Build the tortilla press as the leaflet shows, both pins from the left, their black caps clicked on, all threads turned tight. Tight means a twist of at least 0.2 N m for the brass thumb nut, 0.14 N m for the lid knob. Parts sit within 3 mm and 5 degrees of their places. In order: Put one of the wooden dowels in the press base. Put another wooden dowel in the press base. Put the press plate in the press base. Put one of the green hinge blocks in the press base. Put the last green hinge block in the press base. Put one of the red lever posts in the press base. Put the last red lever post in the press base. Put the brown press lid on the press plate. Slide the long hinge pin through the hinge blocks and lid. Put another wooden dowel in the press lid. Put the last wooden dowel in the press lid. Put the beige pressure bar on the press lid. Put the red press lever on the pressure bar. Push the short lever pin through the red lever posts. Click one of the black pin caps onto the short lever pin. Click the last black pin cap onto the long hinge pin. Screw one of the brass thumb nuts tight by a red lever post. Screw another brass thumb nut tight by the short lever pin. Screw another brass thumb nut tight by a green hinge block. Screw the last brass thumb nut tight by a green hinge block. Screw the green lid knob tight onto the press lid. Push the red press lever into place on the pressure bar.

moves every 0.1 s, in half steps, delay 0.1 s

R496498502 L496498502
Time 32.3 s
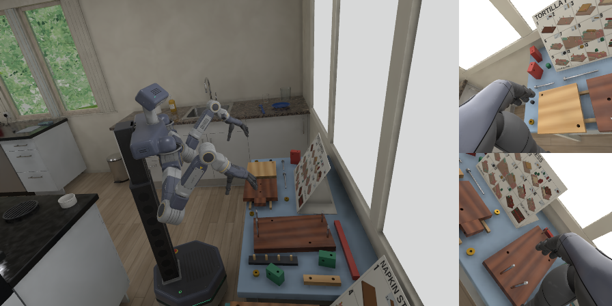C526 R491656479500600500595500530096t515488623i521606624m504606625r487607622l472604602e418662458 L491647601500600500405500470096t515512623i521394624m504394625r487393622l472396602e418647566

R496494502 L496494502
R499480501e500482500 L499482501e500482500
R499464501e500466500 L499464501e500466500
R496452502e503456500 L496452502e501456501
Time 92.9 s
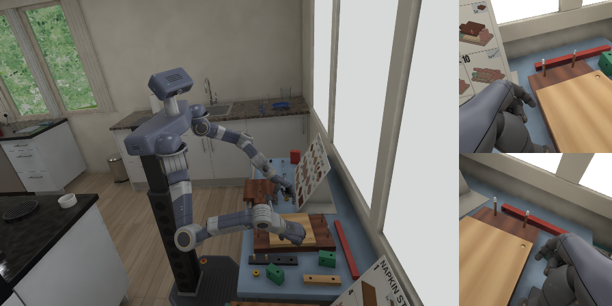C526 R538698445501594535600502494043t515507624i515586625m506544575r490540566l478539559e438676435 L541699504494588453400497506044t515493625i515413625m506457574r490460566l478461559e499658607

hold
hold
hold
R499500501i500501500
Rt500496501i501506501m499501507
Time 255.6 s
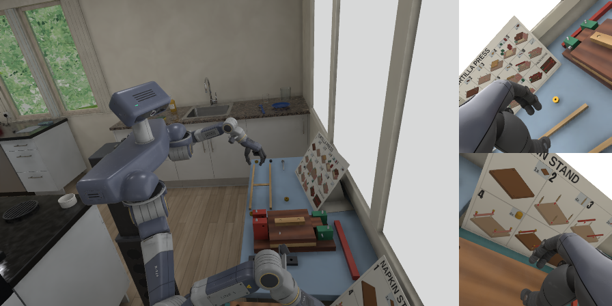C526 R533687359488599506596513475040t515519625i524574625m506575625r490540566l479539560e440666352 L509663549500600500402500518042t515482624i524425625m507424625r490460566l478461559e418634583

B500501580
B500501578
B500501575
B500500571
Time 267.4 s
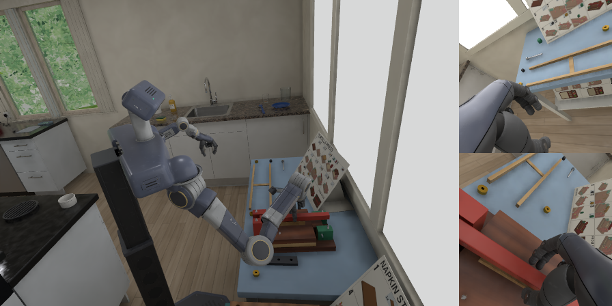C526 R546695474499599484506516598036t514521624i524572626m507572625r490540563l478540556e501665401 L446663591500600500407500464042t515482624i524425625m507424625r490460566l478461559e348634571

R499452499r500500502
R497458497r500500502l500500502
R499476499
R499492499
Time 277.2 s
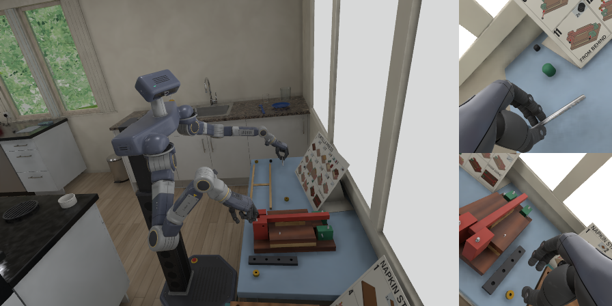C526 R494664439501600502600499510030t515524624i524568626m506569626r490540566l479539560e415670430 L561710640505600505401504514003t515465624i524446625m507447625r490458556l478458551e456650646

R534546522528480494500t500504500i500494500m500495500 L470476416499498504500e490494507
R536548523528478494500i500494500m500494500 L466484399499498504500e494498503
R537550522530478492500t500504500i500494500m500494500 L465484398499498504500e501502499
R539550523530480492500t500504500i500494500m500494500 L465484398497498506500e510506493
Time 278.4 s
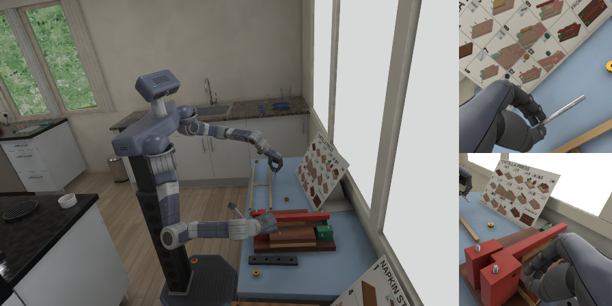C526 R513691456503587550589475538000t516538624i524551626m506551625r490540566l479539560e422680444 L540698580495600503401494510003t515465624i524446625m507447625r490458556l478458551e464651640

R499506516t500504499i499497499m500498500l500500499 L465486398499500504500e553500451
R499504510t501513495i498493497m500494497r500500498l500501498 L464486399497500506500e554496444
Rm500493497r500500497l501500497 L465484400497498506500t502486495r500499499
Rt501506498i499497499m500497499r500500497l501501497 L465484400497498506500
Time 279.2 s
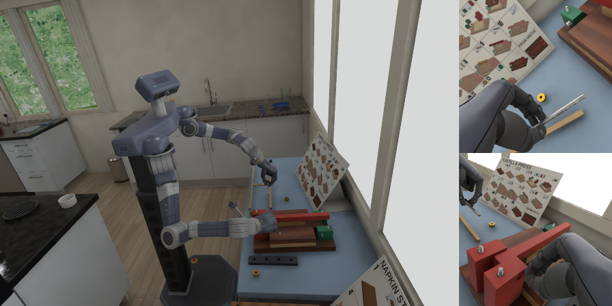C526 R513692459503587550589475538000t515541624i523550625m507550625r490540561l479540556e421681445 L524691533486599501401486509003t515464624i524446625m507447625r490457556l478458551e487650608

L465488403499498504500e528490413
L468496420499500504500e517494425
L475510443497500503500e506500448
L481526471
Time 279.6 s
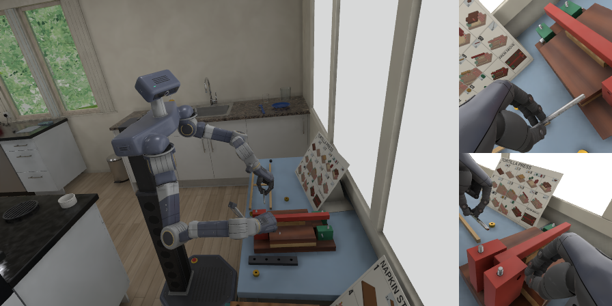C526 R513692459503587550589475538000t515542624i523551625m507550625r490541560l479540554e421681445 L517690513483598500402483508003t515464624i524446625m507447625r490457556l478458551e491648592

L487534493
L494524503
hold
hold
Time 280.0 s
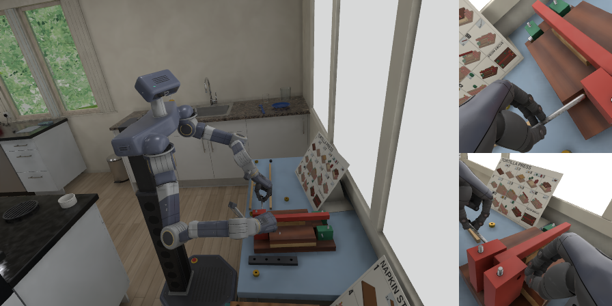C526 R513692459503587550589475538000t515542624i523551625m507550625r490541560l479540554e421681445 L515696511483598499402483508003t515464624i524446625m507447625r490457556l478458551e490651591

hold
hold
hold
L497496506
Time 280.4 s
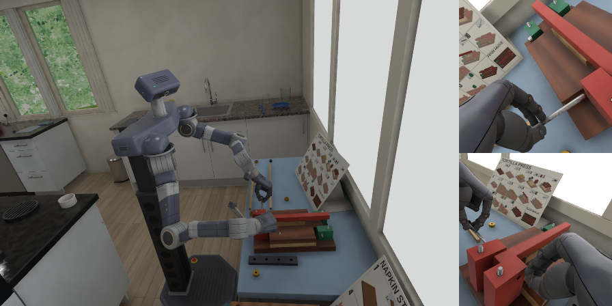C526 R513693459503587550589475538000t515542624i523551625m507550625r490541560l479540554e421681445 L515696510483598499402483508003t516464624i524446625m507447625r490457556l478458551e490651591

R499498504
hold
hold
hold
L497500497
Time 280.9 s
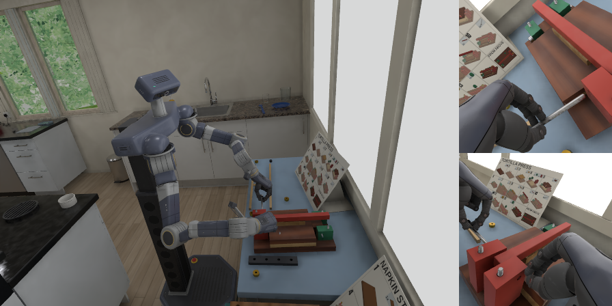C526 R513692459503587550589475538000t515542624i523551625m507550625r490541560l479540554e421681445 L515696511483598499402483508003t515464624i524446625m507447625r490457556l478458551e490651592

L497500492
L497498492
L498498493500500500500
L497498492t502487496i498507497
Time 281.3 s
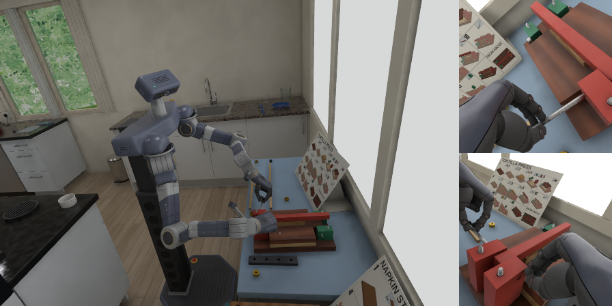C526 R513693459503587550589475538000t515542624i523551625m507550625r490541560l479540554e421681445 L515696509483598499402483508003t515464624i524446625m507447625r490457556l478458551e490651590

L497498492
hold
hold
Rm499499500
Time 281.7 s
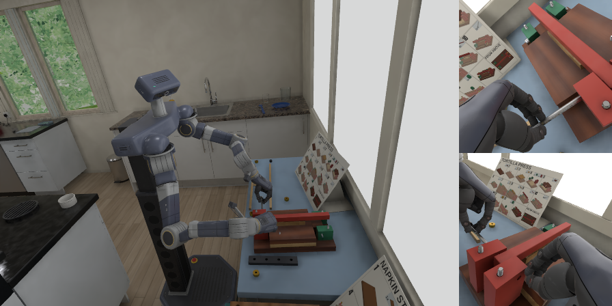C526 R513692459503587550589475538000t515542624i523551625m506550625r490541560l479540554e421681445 L515696508482598499402483508003t516465624i523446625m507447625r490457556l478458551e490651588

hold
Rm500498499 L499498499
Rm500498499 L498500487500502500500
L499500477497504500500
L498500473
L495498473
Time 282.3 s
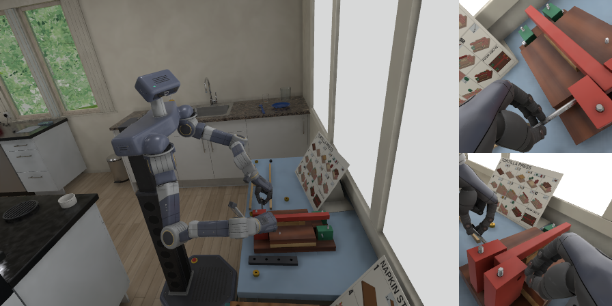C526 R513692459503587550589475538000t515542624i523551625m506550625r490541560l479540554e421681445 L515696505482598499402482509003t516465624i523446625m507447625r490457556l478458551e490651586

L497498480
L498498490
L498498493
L498498493e504490490
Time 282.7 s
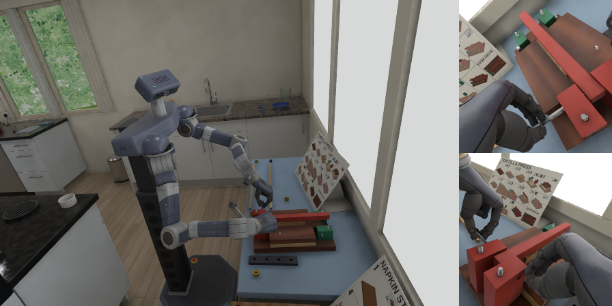C526 R513693459503587550589475538000t515542624i523551625m506550625r490541560l479540554e421681445 L514696500482598499402482509003t516465624i523446625m507447625r490457556l478458551e490650581

L498498496
hold
L497498503
hold
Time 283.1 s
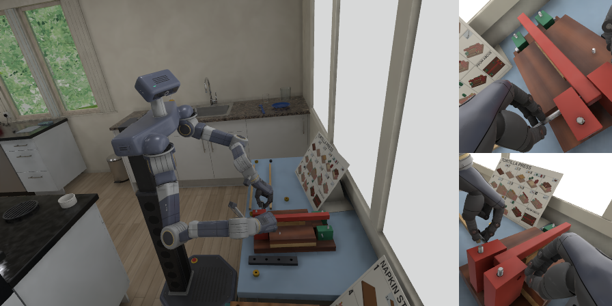C526 R513693459503587550589475538000t515542624i523551625m506550625r490541560l479540554e421681445 L514696499482598499402482510003t516465624i523446625m507447625r490457556l478458551e491649581

L497498500
L497498489
L497498475501500499500
L497498477
L497498489t501487496
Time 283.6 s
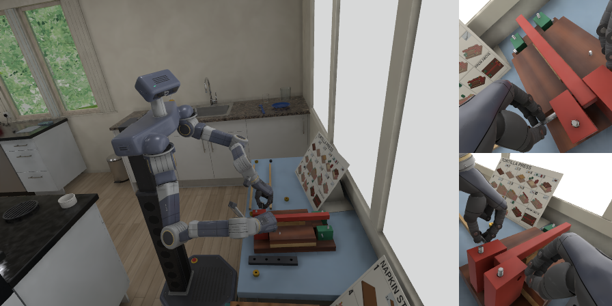C526 R513692459503587550589475538000t515542624i523551625m506550625r490541560l479540554e421681445 L514696495483598499402483510003t516465624i523446625m507447625r490457556l478458551e491648576

L498496493
L498498493
hold
L497498500
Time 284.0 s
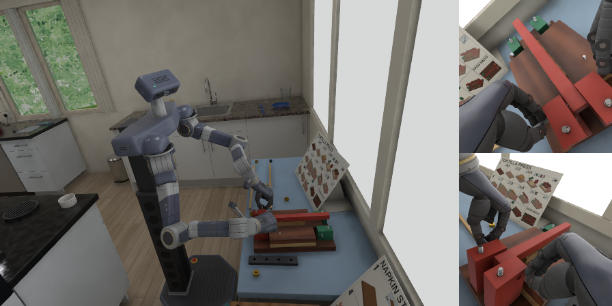C526 R513692459503587550589475538000t515542624i523551625m506550625r490541560l479540554e421681445 L514696493483598499402483509003t515465624i523446625m507447625r490457556l478458551e491648575

hold
hold
Lt500493498i500503499m500503499
Lt500499500i500501500m500501500
Lt500501500i500498500m500498500
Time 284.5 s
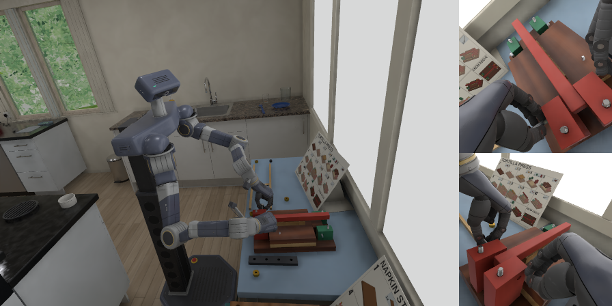C526 R513693459503587550589475538000t515542624i523551625m506550625r490541560l479540554e421681445 L514696493483599499402483509004t515465624i523446625m507446625r490457556l478458551e490648575

Lt500503500i500497500m500497500
Lt500504500i500496500m500496500
Lt500508500i500491500m500490500r500501502l500501501
Lt500506500i500490500m500489500r500502506l500502504
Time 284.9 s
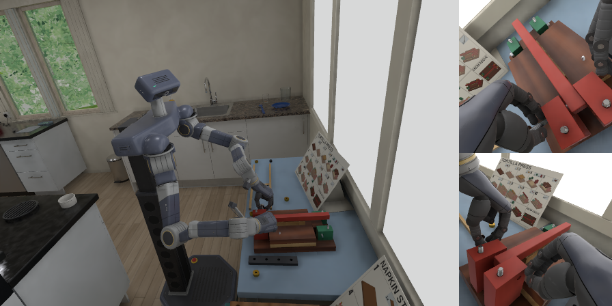C526 R513692459503587550589475538000t515542624i523551625m506550625r490541560l479540554e421681445 L514696493483599499402483509011t515469624i523442625m507443625r490457556l478458551e490648575

Lr500501504l500501503
Lr500501503l501501505
Lr500501505l501501504
L497498511l501501504
